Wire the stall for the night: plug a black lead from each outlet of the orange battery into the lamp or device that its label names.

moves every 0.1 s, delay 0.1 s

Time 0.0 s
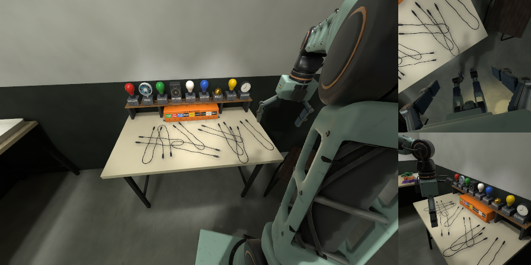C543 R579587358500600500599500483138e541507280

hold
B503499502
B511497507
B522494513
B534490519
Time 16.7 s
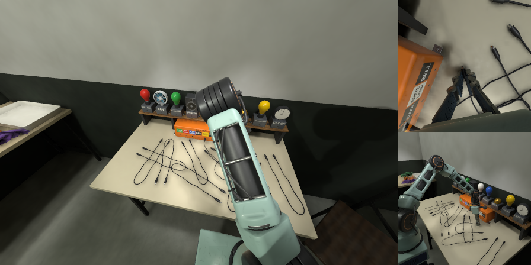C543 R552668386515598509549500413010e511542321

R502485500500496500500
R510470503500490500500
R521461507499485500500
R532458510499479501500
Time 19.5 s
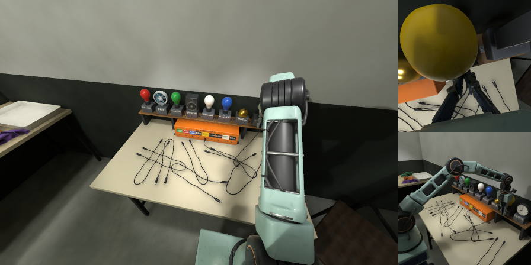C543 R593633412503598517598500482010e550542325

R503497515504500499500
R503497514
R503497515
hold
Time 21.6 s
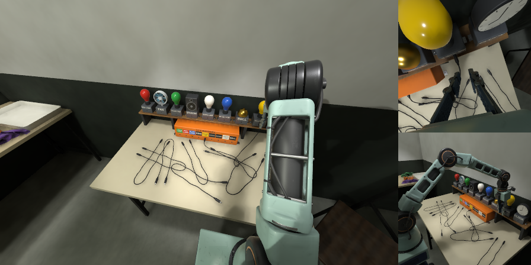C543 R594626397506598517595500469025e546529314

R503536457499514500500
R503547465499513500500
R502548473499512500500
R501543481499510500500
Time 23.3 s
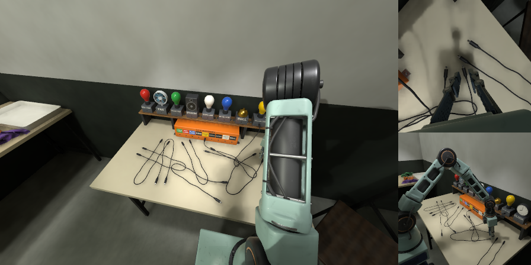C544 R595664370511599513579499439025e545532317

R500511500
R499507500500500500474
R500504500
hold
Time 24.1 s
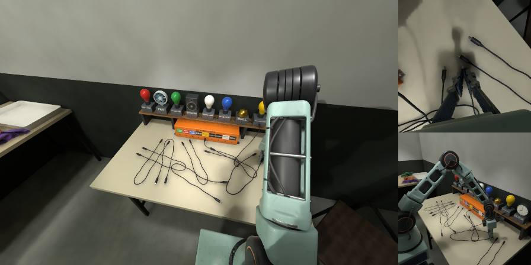C543 R595668371510599514580500439010e547534319

hold
R502493498500499500500
R501482499500498500500e492491493
R494464503500496500500e484483485
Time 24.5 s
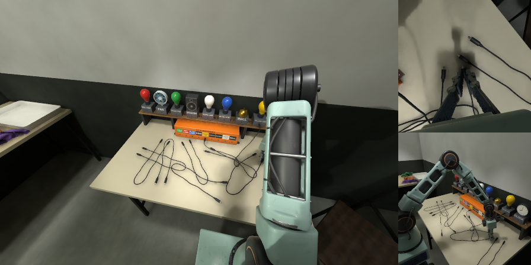C544 R595668370510599513580500440010e547533318

R485450505500494500500
R479443506499492500500
R474442508499491500500
R467446510499491500500
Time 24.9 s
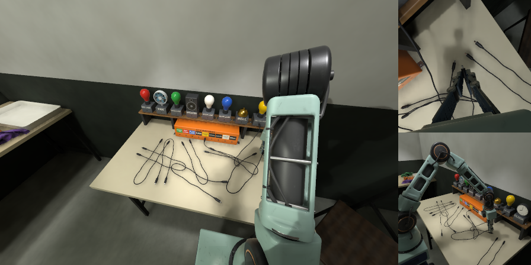C543 R589647372509598515585500447010e540523309

R461452513500491500500
R453475515500491500500
R447503517500490500500
R452530516500490500500
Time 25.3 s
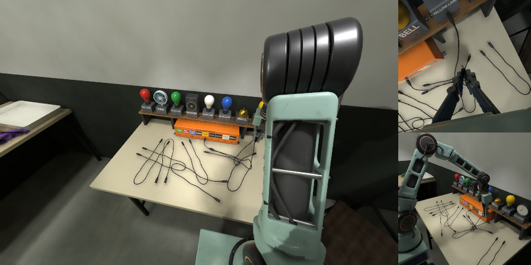C543 R572628377507598516591500459010e532516298

R461547513500491500500
R469556513500491501500e490523530
R475556516501491501500
R484547520501493500500
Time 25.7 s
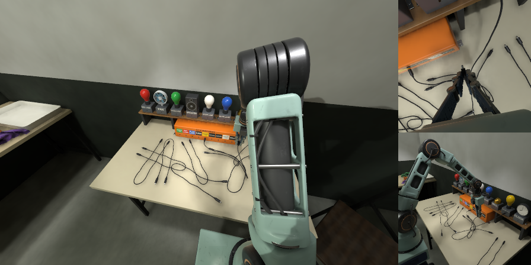C543 R554646383505599516596499473010e526523307

R493535523501495500500
R499522521501497501500
R502511515501498501500
R502503508
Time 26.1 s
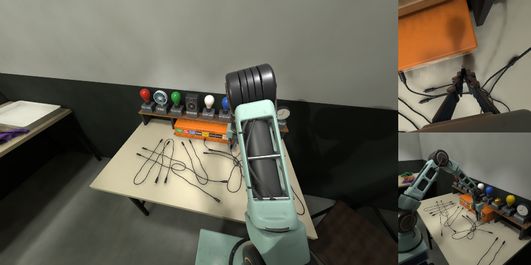C544 R549662392504599516598499481010e526534318

R501501503
hold
hold
hold
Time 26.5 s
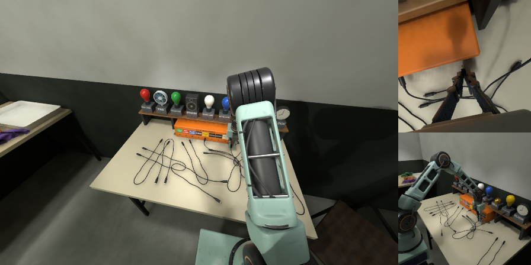C543 R550663394503598517598500482010e527536320

R501499502
R503499504
R504499505
R504499506
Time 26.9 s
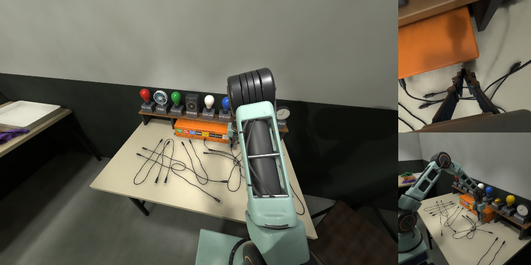C543 R551663395503598517598500482010e527536320

R502499506
R502500507501500499500
R501499508
R502498508502500500500
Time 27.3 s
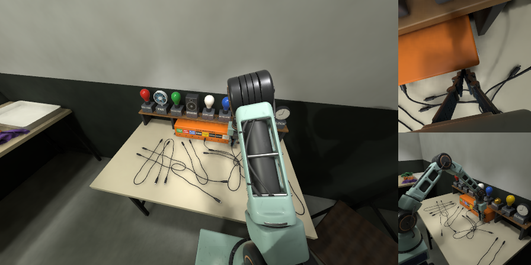C543 R552663397504598517598500482010e528538321

R503498510503500500500
R503498512503500499500
R503497513503500499500
R503497514504500499500
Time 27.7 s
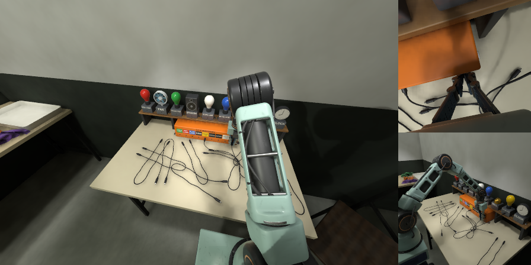C543 R552663400504598518598500482010e528539323

hold
hold
R502498507502500499500
R501499501500500500500
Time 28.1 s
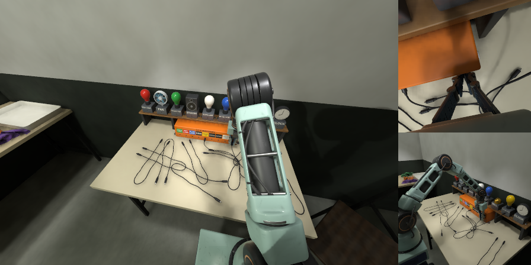C543 R552663400504598517598500482010e528539323

R500499500
R500500500500500500515
hold
hold
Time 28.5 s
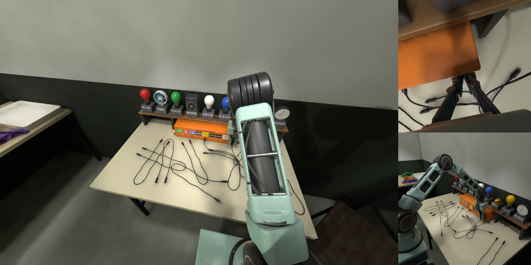C543 R552663399504599517598500482015e528539323

hold
R500499499500501500500
R500493498500502500500
R500484495500504500500
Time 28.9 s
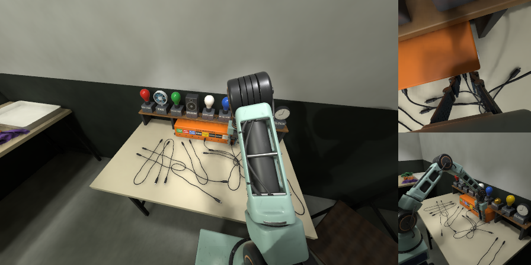C543 R552663399504599517598499482025e528539322

R501472488500510500500
R505463481500517500500
R512459473500524500500
R520462470500528500500
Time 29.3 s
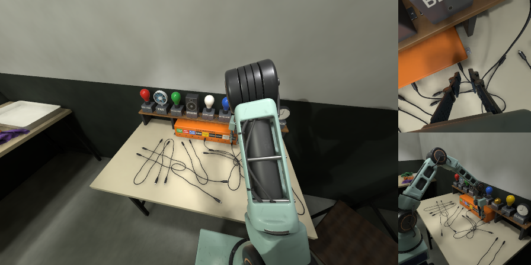C543 R554649393507598516593500462025e525531315

R535474475499530500500e494489487
R548490482499531500500e501502503
R552507491499530500500e508514517
R548518497499527500500e511522524
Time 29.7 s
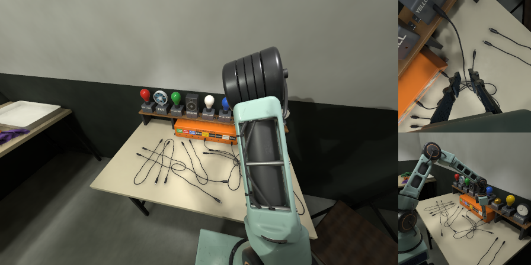C543 R568640384512598513571500429025e523526309

R536524500500521500500e508524524
R523526502500516499500e505521520
R510521501500510499500e502515514
R503514501500505499500
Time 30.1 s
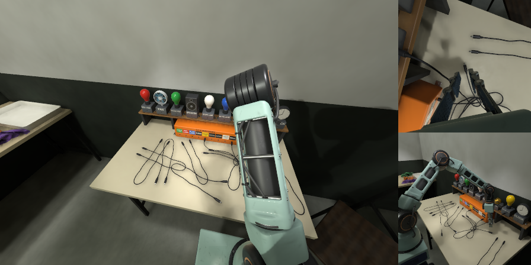C543 R584651383515599506541499409025e527535319

R500506500501502500500
R499502500501501500500
hold
hold
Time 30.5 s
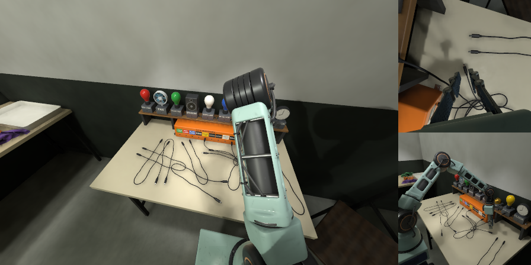C543 R585653383516599507538500407025e527537321

hold
R500505499
R500512499500499500500
R501521499
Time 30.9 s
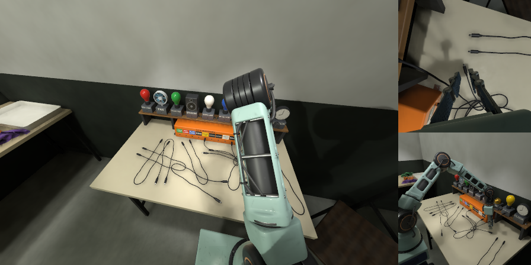C543 R584655383516598507538500408025e527538321

R501527499500499500500
R500526499
R500520499500499500500
R500514499
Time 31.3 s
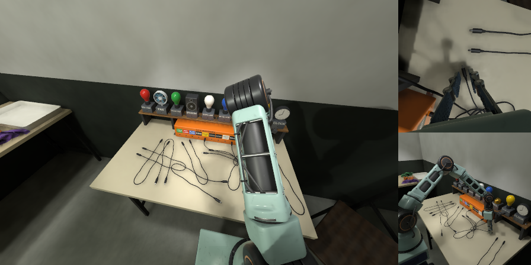C544 R585666383516599507539500408025e529542325

R500508500500500500474
R500504500
hold
hold
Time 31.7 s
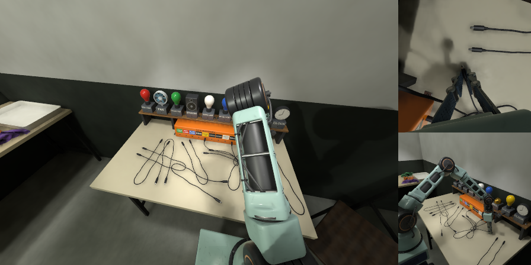C543 R585669383516599507540500408011e530544326

hold
R500502499
hold
hold
R500493499500498500500
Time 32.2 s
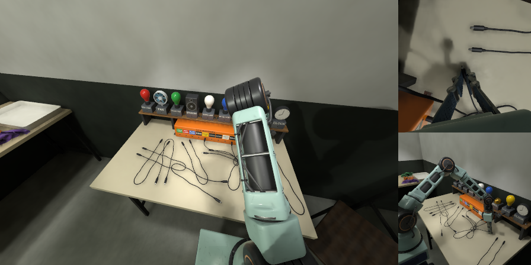C543 R585669383516598507540500408010e529544326

R499481500500495500500
R496463503500489500500
R493450506499482500500
R490442509499477500500e499470475
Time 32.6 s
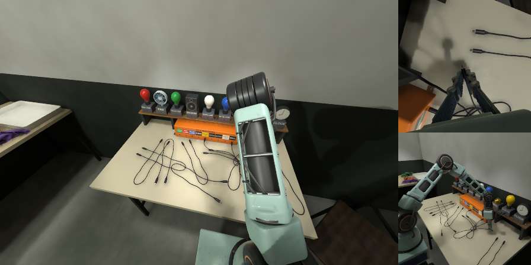C544 R584660383515598509548500412010e529538322

R486439512500473500500e501472474
R480441517500469500500
R473449523499468500500
R465473532499470500500
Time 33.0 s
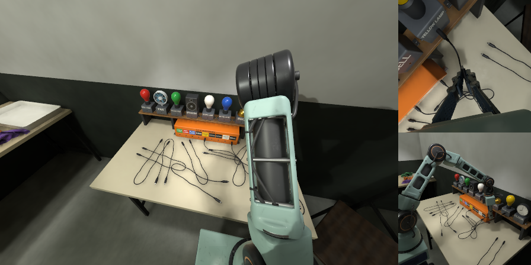C543 R579637388512598514575500434010e530526311

R461497540500472500500
R473514540500479500500
R490518536500487501500
R500516526501493501500
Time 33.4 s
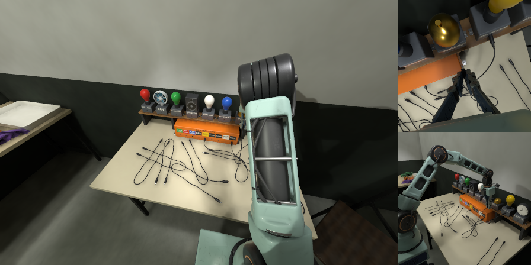C544 R563629404506599516597498475010e531530315

R502511516502497501500
R501505507
hold
R501501501500500500500
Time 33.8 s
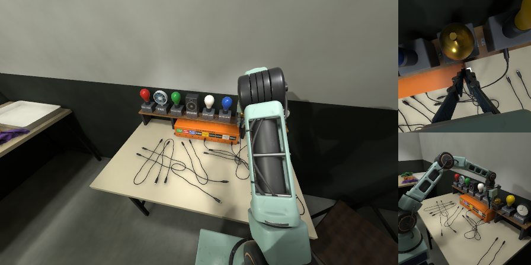C543 R563634412503598517598500482010e534536321

R500500500
hold
hold
hold
R502500502
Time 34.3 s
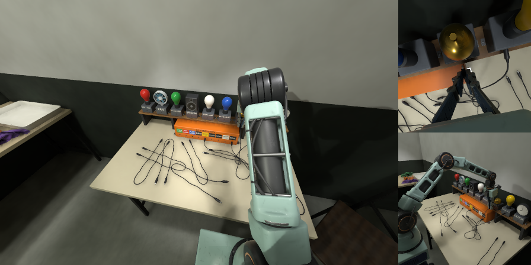C543 R563634412503598517598500482010e534537321

R504499504
R505499505
R505499505
R503500505
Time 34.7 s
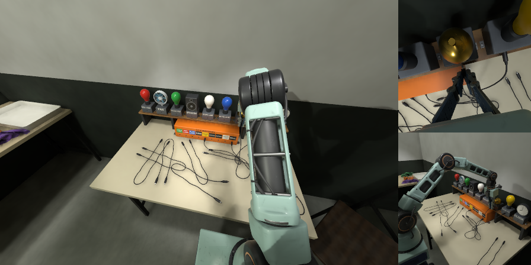C543 R564633413503598517598500482010e535538322

R502499507501500500500
R502499508502500499500
R502499509
R502498510502500499500
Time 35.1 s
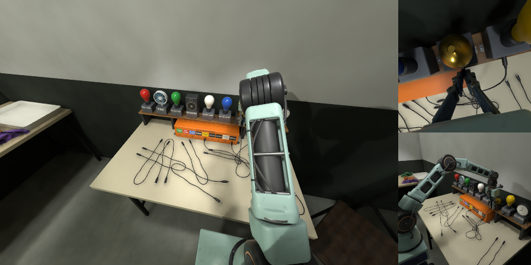C543 R565633416503598518598500482010e536540324

R503498512503500500500
R503497515504500500500
R503497515504500499500
R503497514
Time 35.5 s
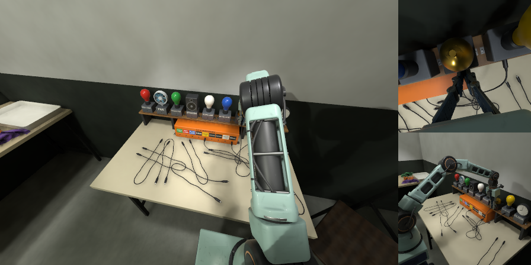C543 R566633418503598518598500482010e537542326

hold
hold
R501498506502500499500
R500499499501500500500
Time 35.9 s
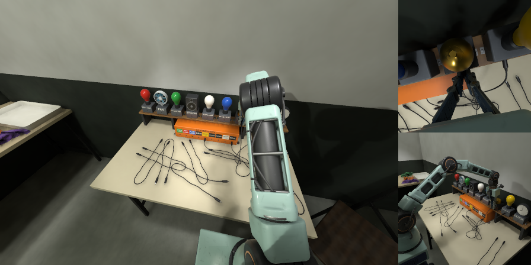C543 R566633418503598517598500482010e537542326

R500499498500500500500
R500500498499500500515
hold
hold
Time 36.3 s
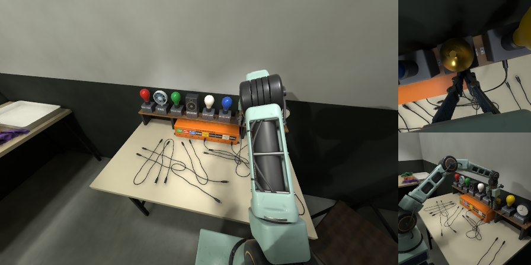C544 R566633417503599517598500482011e537541325

hold
R499498500
R498492498500496500500
R496485494500491500500
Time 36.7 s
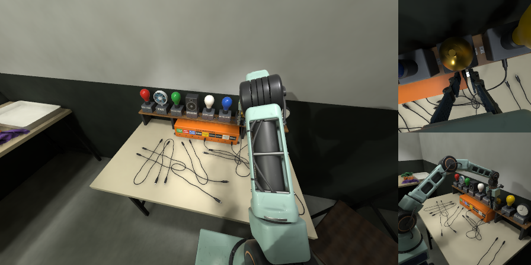C544 R565633417503599516598500482025e536541325

R484482487500482500500e495481486
R469484482500473500500
R456491477500467500500
R450498475500464500500
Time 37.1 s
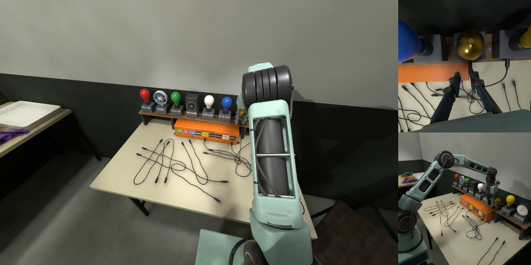C543 R558626411499598517600500509025e535533319

R448504475499463500500
R451510476499463500500
R457522479499463501500
R463533482499464501500
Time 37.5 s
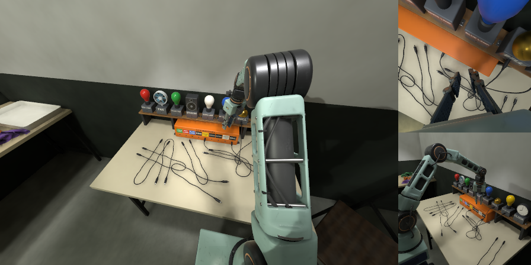C543 R536628400491599514580499561025e532525310

R468542484499464500500
R471545486500465500500e499515515
R478541489500470501500
R485534492500476501500
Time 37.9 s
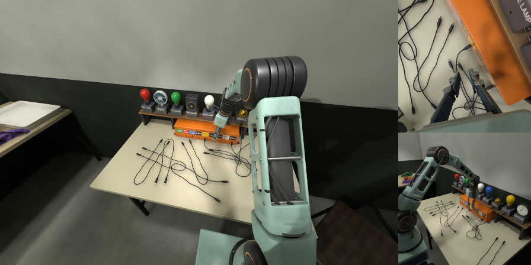C543 R522645393485599507536499593025e532529314

R493525496500483500500
R498516499500490500500
R500507500
hold
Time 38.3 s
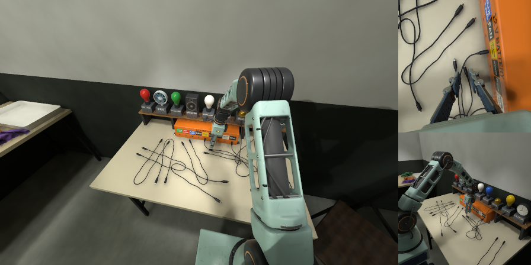C544 R517656390483599502510500600025e534534319

R500500500500500500500
hold
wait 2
R504502500500500500492
R508505501
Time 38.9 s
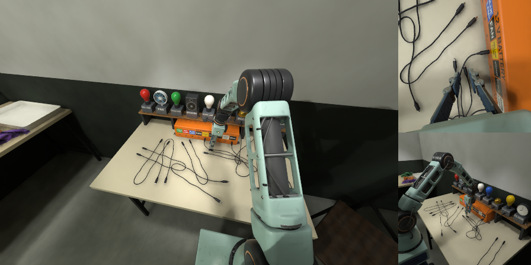C543 R517657391483599502509500600025e534535320

R514510502
R517515503500500501500
R512519502
R504519501
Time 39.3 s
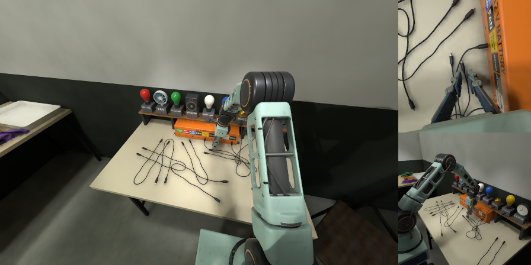C543 R523661391483598501509500600017e537537322

R499514500
R499509500
R497504499
R493501499
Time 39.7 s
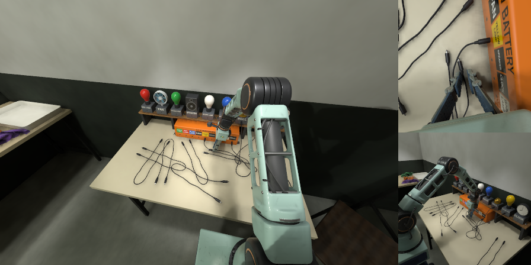C543 R524668392482598502509500600017e538541325

R488501499
R486500500
R488500500
R493501501
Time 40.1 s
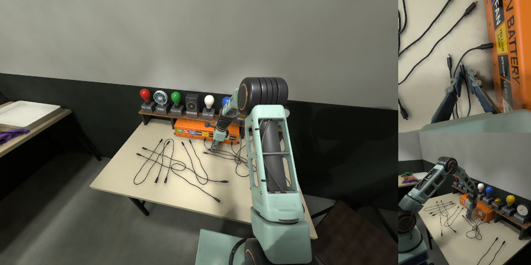C543 R519668391482598502509500600017e536541325

R497502501
R499504500500500500482
R499504500
hold
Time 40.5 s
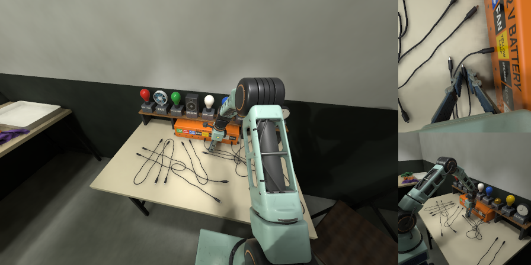C543 R518668392483598502509500600017e535541325

hold
hold
hold
hold
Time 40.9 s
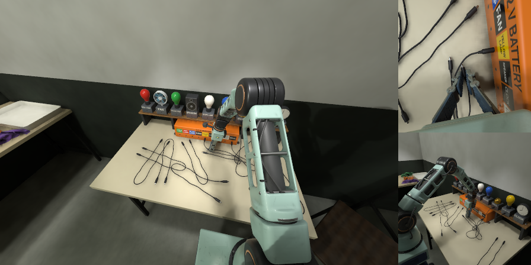C543 R518668392483598502509500600010e535541325

hold
R507500499500504500500
R514497498500510500500
R519493497500519500500e500489493
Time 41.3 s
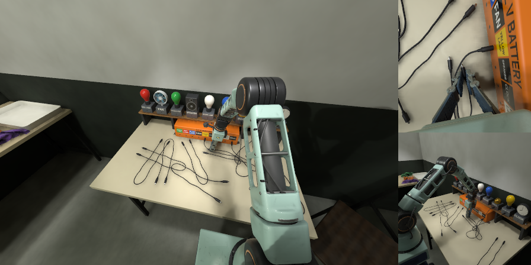C543 R519668391483598502511500599010e535541324

R519490496500528500500e495486490
R516490496500534500500
R515491495500537499500
R512492495499537499500
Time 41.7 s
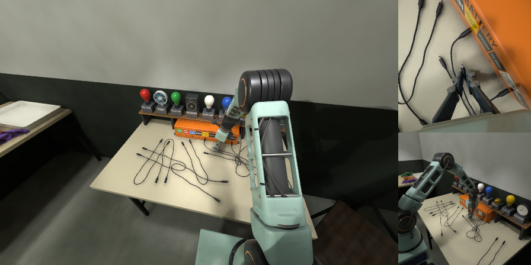C543 R527664390485598510555500584010e534535320

R511492496499537500500
R511493497500538500500
R510494497500537499500
R510496501500537499500
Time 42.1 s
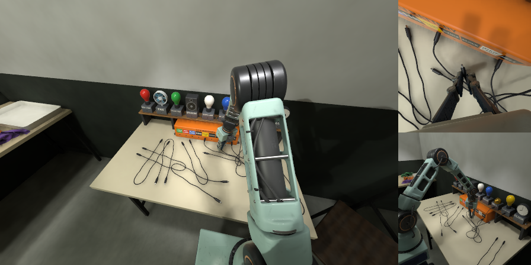C543 R532661388493598516591500540010e527531316

R510499505500535500500e475506500
R510503511500530500500
R508507515500523499500
R506508516500514499500
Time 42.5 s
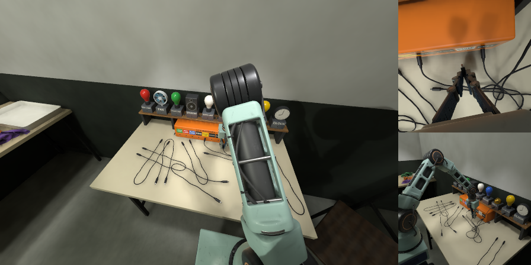C543 R536661391501598517600500493010e518533316

R503507513500507500500
R501504507501503500500
R500502502501501500500
hold
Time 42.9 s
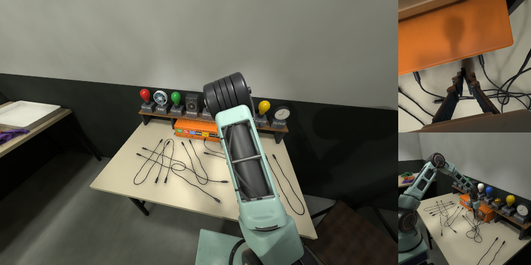C544 R538664396504598517598500482010e515539319

hold
hold
R502499502
R505498504
R506498504
